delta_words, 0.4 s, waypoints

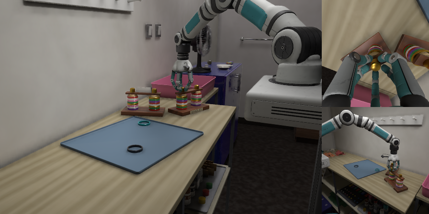R 112 306 1484, 0 100 0, -70 0 72, 32, tips 0 -24 147, 23 -8 147, 14 19 147, -14 19 147, -23 -7 146. Base. Camera 443, 0 27 96, 100 0 0

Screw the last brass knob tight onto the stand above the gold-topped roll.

R right 0 ccw 49 close 1t500500500i500500499m500500500r500500500l500500500 B500500500
